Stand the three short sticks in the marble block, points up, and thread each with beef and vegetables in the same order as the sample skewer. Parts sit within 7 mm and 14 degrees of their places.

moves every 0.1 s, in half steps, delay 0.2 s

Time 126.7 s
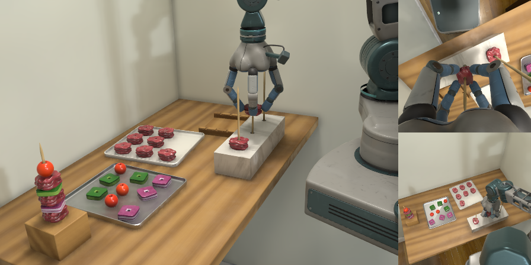C523 R529592502500600500401500513039t500472657i529500657m500529657r473500657e594499492

hold
hold
R501500502t500503500i496500499m501496499r503500499
R500494500t500501500i499500500m500499500r501500500
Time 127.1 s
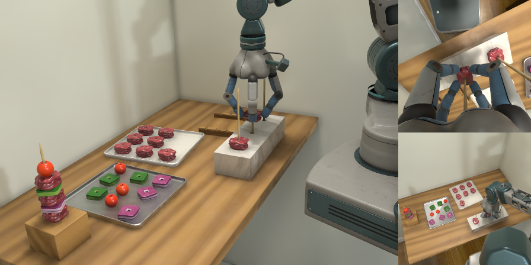C523 R529595502500600500401500513039t500472657i529500657m500529657r473500657e594500492

R500476500t500498500i502500500m500502500r498500500
R500454500t500496500i504500500m500504500r496500500
R500430500
R500410500t500498500i501500500m500501500r497500500
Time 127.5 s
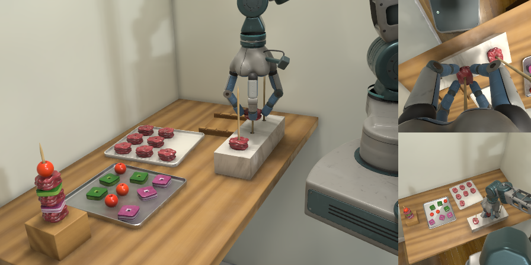C523 R529593502500600500401500513041t500470658i530500657m500531658r472500658e595500492

R498402499i501500500r498500500
R489406499499502498500r498500500
R464434497499514498500
R439468497501528498500
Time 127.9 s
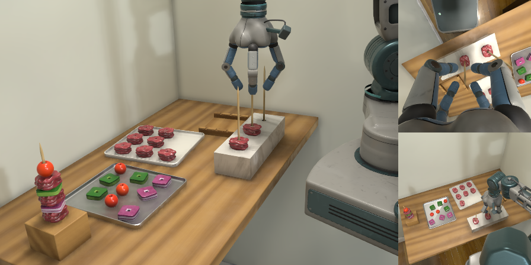C523 R529575502499600500401499513047t500467658i532500657m500533658r469500657e600499491

R424504495501536498500
R420528494500536500500
R422542494501536502500
R426550495501536502500
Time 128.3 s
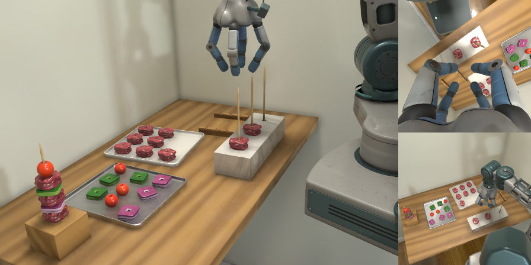C523 R518566501500600500405500530047t500467658i533500657m500533658r467500658e589499493

R431554495500536500500
R433556495500536500500
R434560494501536502500
R435562496501536502500e435528503
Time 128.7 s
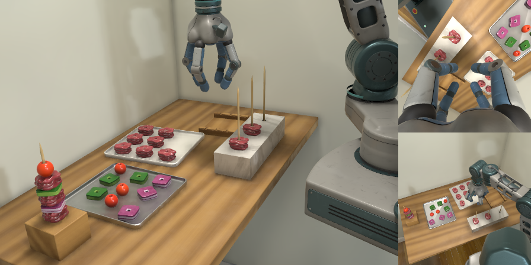C523 R500576500501600500418501557047t500467658i533500657m500533658r467500658e569504494

R437564496501536502500e436534502
R439566497501536502500
R441566495501536502500
R441568495501536502500
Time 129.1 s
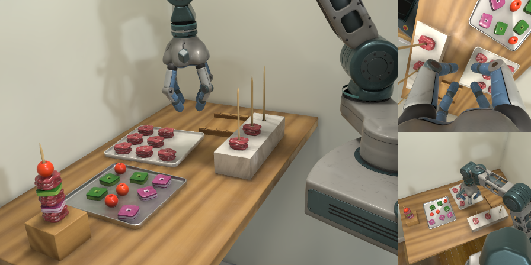C523 R488587499501600500433501574047t500467658i533500657m500533658r467500658e558508494

R450572497501530502500
R460572498501522502500
R479548499501512502500
R492520500
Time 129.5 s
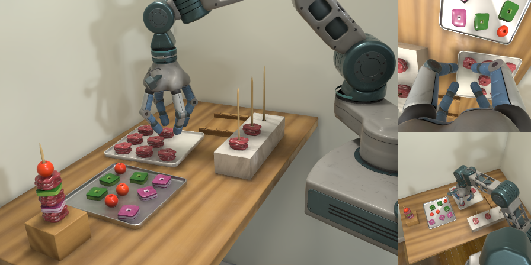C523 R475603498501600500455501589047t500467658i533500657m500533658r467500658e542517494

hold
R500502500501500502500
hold
hold
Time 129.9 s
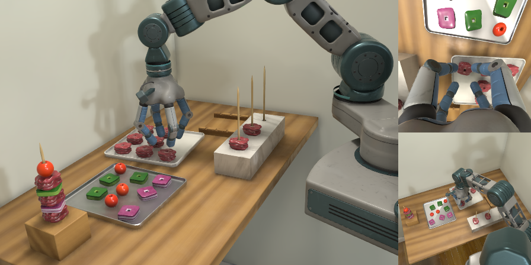C523 R473607498500600500458500591047t500467658i533500657m500533658r467500658e541518494

R501514502500514500500
R501528502500528500500
R501536502500530500500
R501538502500524500500
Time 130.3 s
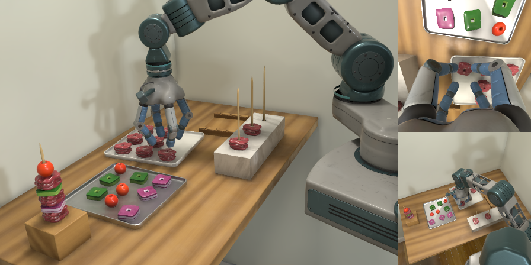C523 R473609498500600500465500594047t500467658i533500657m500533658r467500658e541519494

R501536502
R501534502
R500520500
R500508500
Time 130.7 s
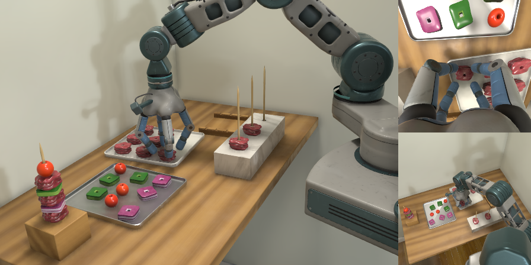C523 R474616499500600500478500598047t500467658i533500657m500533658r467500658e539521494

hold
hold
Rt500506500i495500500m500494500r505500500
hold
Rt500506500i495500500m500494500r505500500
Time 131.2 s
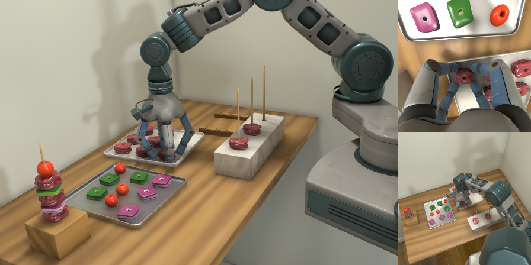C523 R473618499500600500478500598046t500467658i533500657m500533658r467500658e538522494

Rt500503499i499500500m500497499r501500500
Rt500506498i495500498m500493497r505500498
Rt500506497i493500497m500491496r507500497
R500488500
R500462500i495500498m500492497
R507432502500502500500e529480501
